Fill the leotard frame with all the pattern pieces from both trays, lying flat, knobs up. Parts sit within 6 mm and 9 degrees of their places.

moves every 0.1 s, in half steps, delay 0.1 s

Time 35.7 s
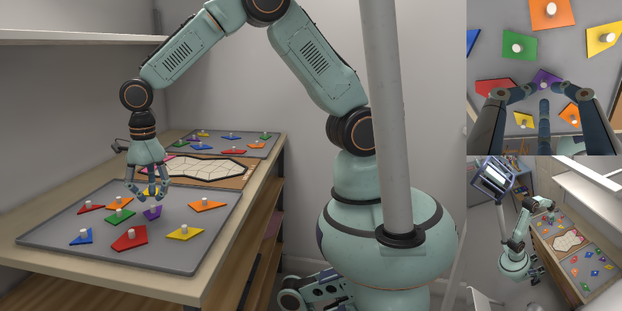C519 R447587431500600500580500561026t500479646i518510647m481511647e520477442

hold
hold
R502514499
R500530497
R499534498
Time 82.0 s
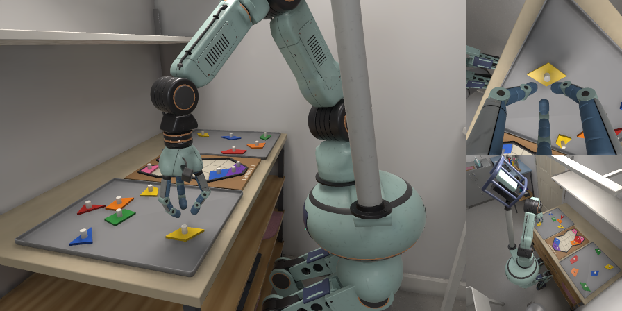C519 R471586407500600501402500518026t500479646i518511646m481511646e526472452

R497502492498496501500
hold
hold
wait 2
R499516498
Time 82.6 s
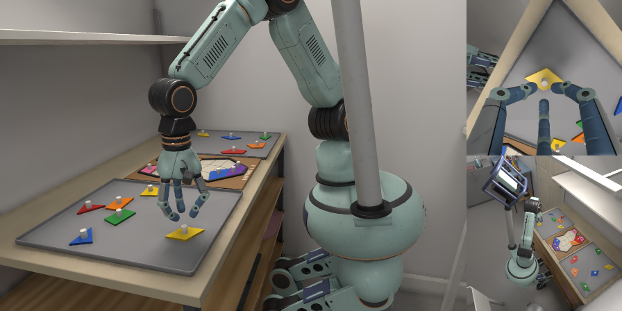C519 R471587406500600500401500516026t500479646i518511646m481511646e525472451

R499534498
R499538498
R499530498t500504500i497498500m504498500
R500520500
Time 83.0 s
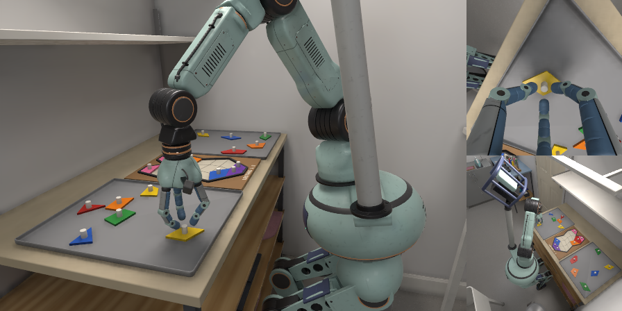C519 R471592406500600500401500517026t500479646i518511646m481511646e523474450

R500512500t500504500m504498500
Rt500504500i497498500m504498500
Rt500504500i497498500m504498500
Rt500504500m504498500
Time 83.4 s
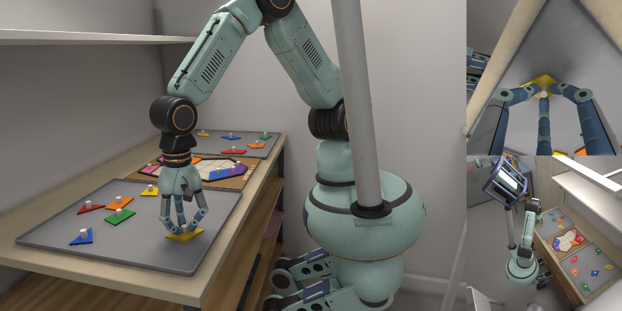C519 R471595406500600500401500517016t500484646i514509646m486508647e521475449

Rt500504500i497498500m504498500
R502496499t500504500i497498500m504497500
R502488499t500499500i497498500m500500499
R500476500t500505497i494496496m508495495
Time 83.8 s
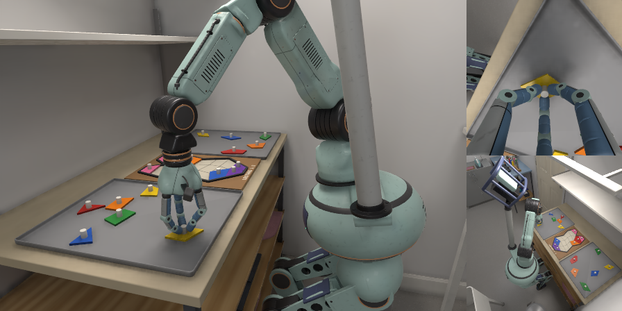C519 R471595406500600500401500517011t500487647i512507647m488507647e522475449

R500464500t500512493i487492491m515491490
R501458502t500512494i487493492
R500460500m514492492
R500478500
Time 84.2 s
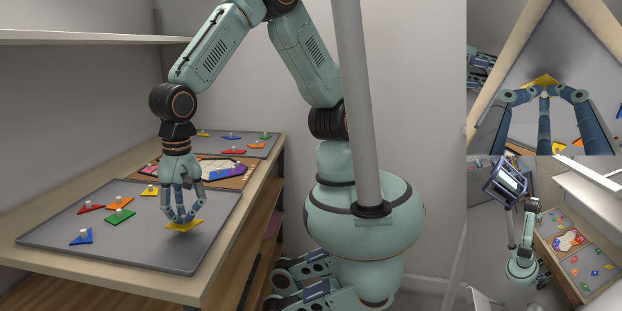C519 R471587406500600500401500517008t500488646i511506645m490506646e526472452

R500492500i488493493
hold
hold
R499500518500512500500
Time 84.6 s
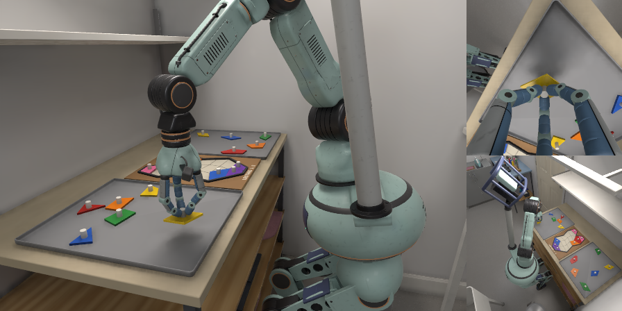C519 R471585406500600500401500517008t500488646i511506645m490506646e526472452

R500498538500528500500
R501494560500542500500
R502492577500554500500
R501492586500562500500
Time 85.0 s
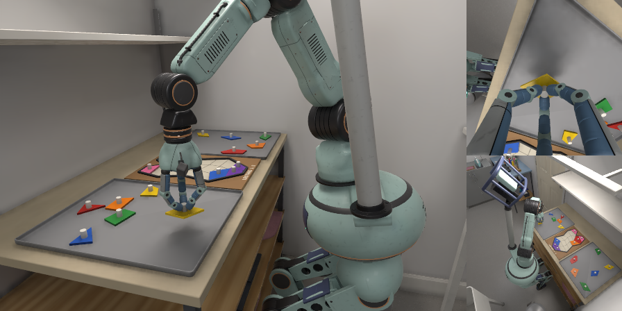C519 R471584414500600500406500535008t500488646i511506645m490506646e528470456

R501494588500566500500
R503494592502568499500
R503496592502566499500t500512494i486492492m515490491
R502496590502564499500t500514493i484491490m517489489
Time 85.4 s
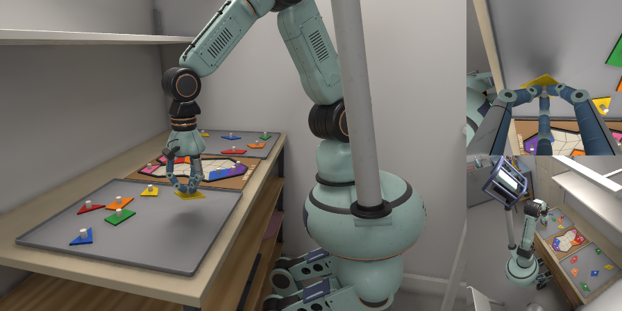C519 R472582436500600500439500579008t500488646i511506645m490506646e535466466

R500496591500566500500t500515492i482490489m518488488
R500498591500566500500
R503500592502566499500
R503500592503566500500
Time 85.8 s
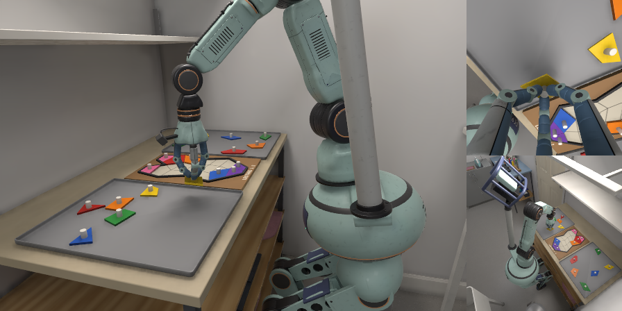C519 R472582456500600499486501599008t500488646i511506645m490506646e539464471

R502500590503566500500
R502500590502566499500
R500502591502566499500
R502504593503566500500
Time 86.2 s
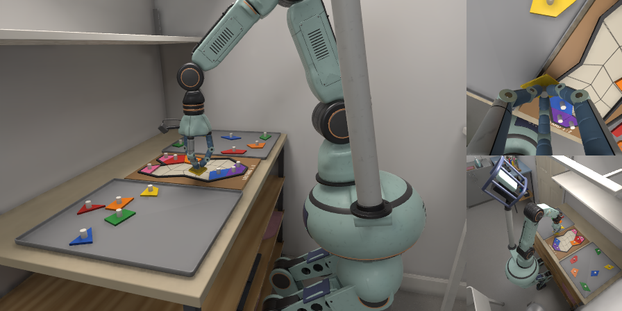C519 R473582476500600500537500593008t500488646i511506645m490506646e540464475

R502504590503566500500
R501504588501566502500
R500506591500564500500
R502508590502564499500
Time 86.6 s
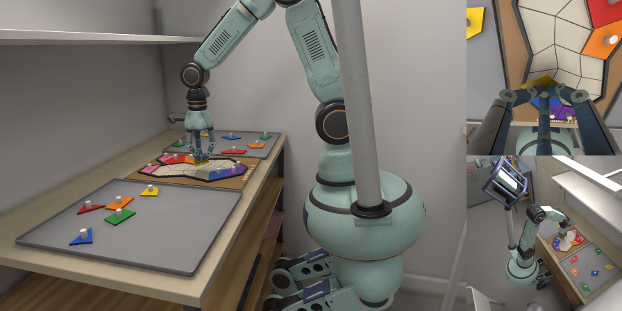C519 R473583496500600500578500563008t500488646i511506645m490506646e538465479

R502508590503564500500
R502508574503554500500
R500512558500542500500
R499522534500526500500
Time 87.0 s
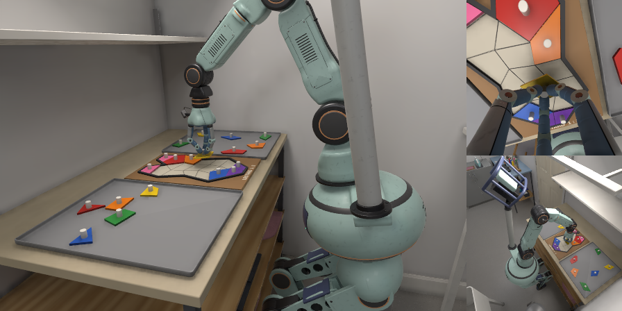C519 R474585514500600500597500523008t500488646i511506645m490506646e534467484

R499530518503514500500t500510495i489493493m513491492
R501524507
R501512502
hold
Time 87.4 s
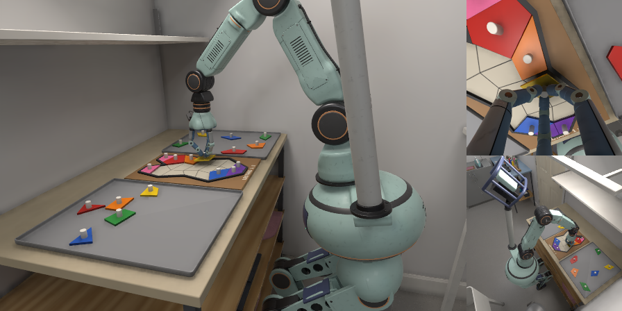C519 R474590518500600501599500514008t500488646i511506646m490506646e531469486

hold
hold
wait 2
R500506500499500498500
R500510500498500497500
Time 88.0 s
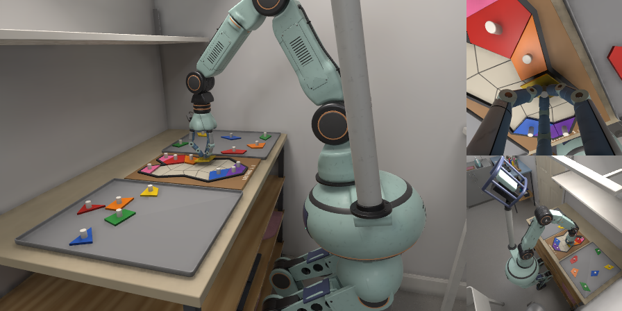C519 R474591518500600501599499514008t500488646i511506646m490506646e531469486

R500512500
R498510501
R498506504
R498502507
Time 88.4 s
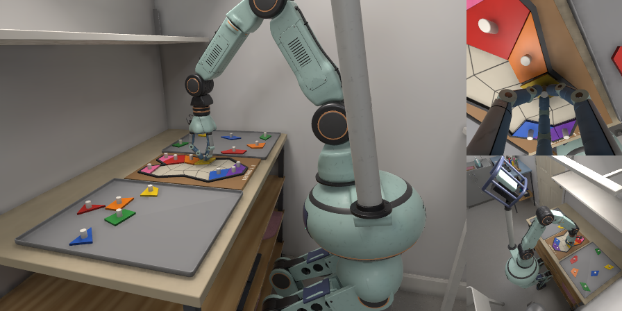C519 R473593518501600500599499514008t500488646i511506646m490506646e529471487

R498502507
Rt500508496i491495495m509493495
Rt500503499i497498499m503498499
Rt500499500i501500500m499501500
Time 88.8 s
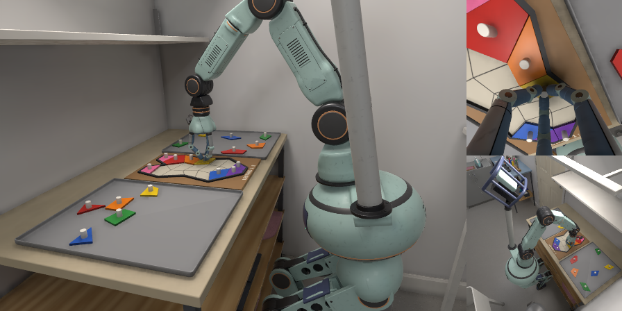C519 R473593519501600500599499514009t500487646i511507646m489506647e528471488

R500496500t500497500i503501500m498502500
R500492500t500495499i504502499m496502499
R500478500t500492500i507504500m493504500
R500464500t500494500i505503501
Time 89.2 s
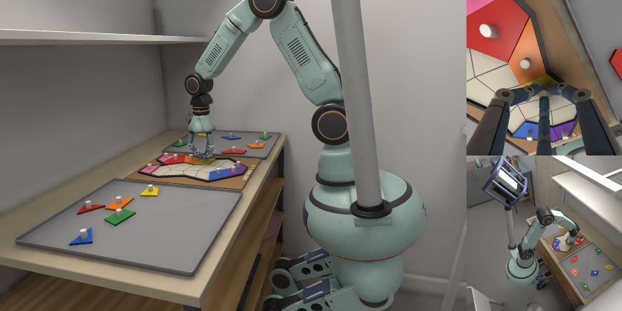C519 R473591519501600500599499514019t500482646i515509645m485508646e530470487

R500464500m496502500
R500474500m499501500
R500488500
R500496500
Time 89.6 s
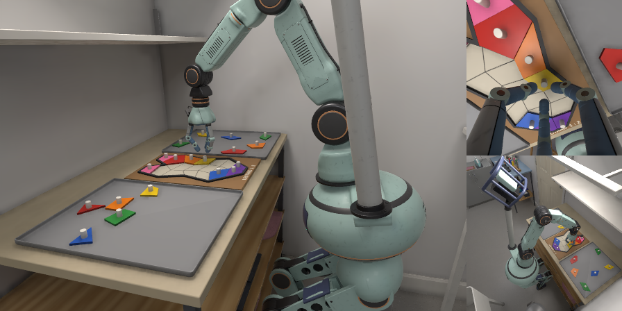C519 R473585519501600500599499514026t500478646i518510647m482511646e533468486

hold
hold
R506498521500488500500
R512496544500474500500
R519494569500460500500
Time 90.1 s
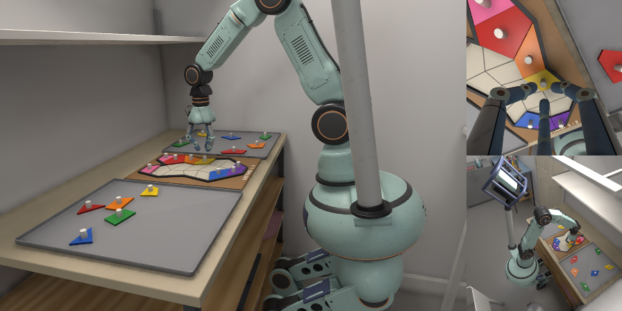C519 R474584522501600500598499521026t500478646i518510647m482511646e533469487

R525492590500448500500
R531494601500440500500
R531496605502436499500
R531496608503434500500
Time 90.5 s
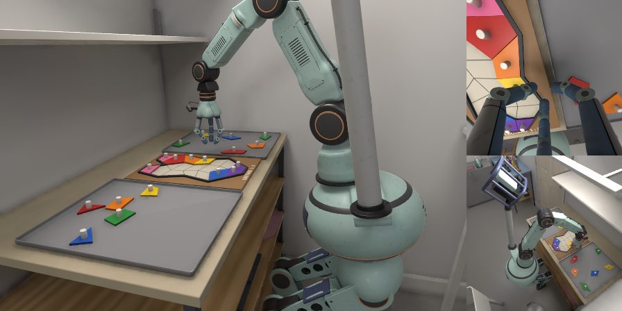C519 R480583542501600499582499558026t500478646i518510647m482511646e532471495

R528498607501436502500
R530502606500436500500
R531504608502434499500
R530506606503436500500
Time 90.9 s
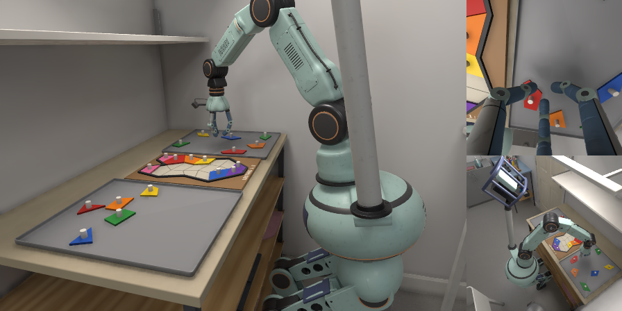C519 R486583563501600499550500587026t500478646i518510647m482511646e531475504

R530508606503436500500
R531510608500434500500
R530512606500436500500
R526512589503446500500
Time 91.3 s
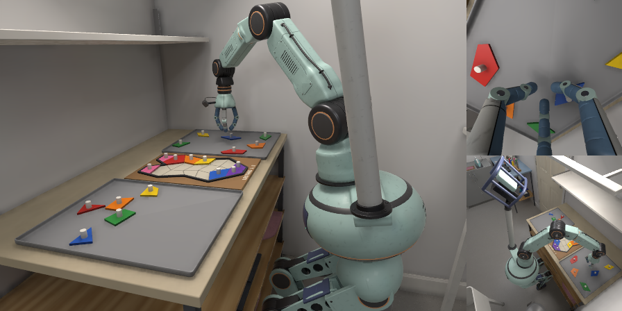C519 R494585590501600499497501600026t500478646i518510647m482511646e531487522

R519510564503460500500
R512506541501474502500
R504504522500488500500
R502500509502494499500
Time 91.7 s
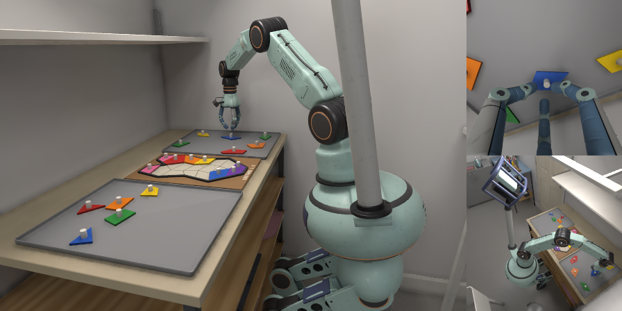C519 R497587603500600499471501596026t500478646i518510647m482511646e531493529

hold
hold
hold
hold
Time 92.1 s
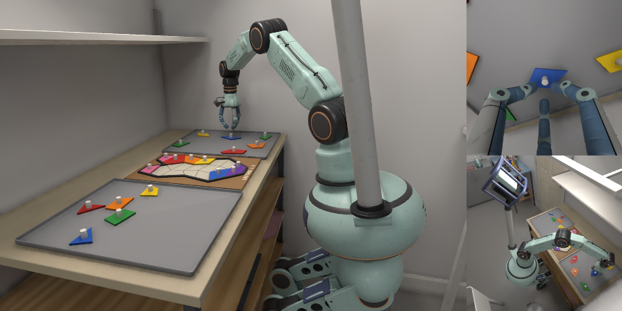C519 R497587603500600500469500595026t500478646i518510647m482511646e531493529

R496518498
R493534498
R495536497
R499530498t500504500i496498500m504498500
